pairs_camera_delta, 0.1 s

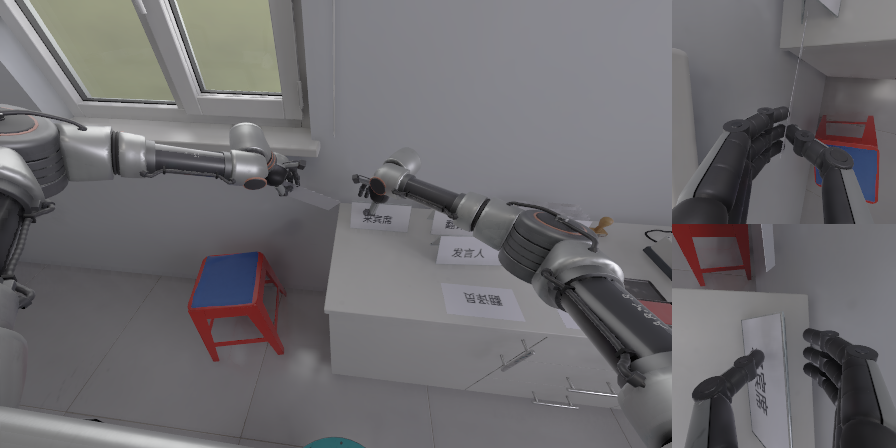R 105 -72 853, -28 33 90, 9 -93 37, 44, tips 0 -32 145, 23 30 147, 0 30 147, -23 30 147. L -145 -123 787, 23 24 94, -7 97 -23, 0, tips 0 9 145, 23 -3 146, 0 -4 146, -23 -5 147. Base. Camera 647, 0 -70 -71

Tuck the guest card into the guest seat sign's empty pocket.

R: position x=+0 y=+7 z=+7 rotation rx=+0.1 ry=+0.1 rz=+0.0 grip=-9 thumb thumb_x=+0 thumb_y=+5 thumb_z=+0 index index_x=+0 index_y=-5 index_z=+0 middle middle_x=+0 middle_y=-5 middle_z=+0 ring ring_x=+0 ring_y=-5 ring_z=+0 | L: position x=+6 y=+6 z=+9 rotation rx=+0.0 ry=-0.2 rz=-0.3 thumb thumb_x=+0 thumb_y=-11 thumb_z=-6 index index_x=+0 index_y=+6 index_z=-3 middle middle_x=+0 middle_y=+8 middle_z=-4 ring ring_x=+0 ring_y=+6 ring_z=-3 | base forward=+0 left=+0 turn_left=+0.0
